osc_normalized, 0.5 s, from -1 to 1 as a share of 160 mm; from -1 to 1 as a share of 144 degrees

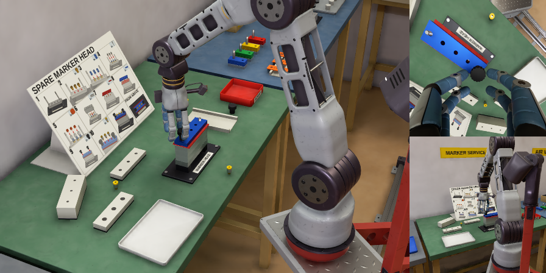R 513 -407 146, -1 0 -100, 16 99 0, 32, tips 18 -24 146, 18 24 147, -18 23 146, -18 -23 146. Base. Camera 1003 909 1078, -33 -76 -56, -91 41 0

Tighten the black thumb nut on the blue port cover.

[-0.002, 0.036, 0.000, 0.001, -0.001, 0.140, 0.50, 0.000, 0.000, 0.000, 0.000, 0.000, 0.000, 0.000, 0.000, 0.000, 0.000, 0.000, 0.000, 0.000, 0.000, 0.000]
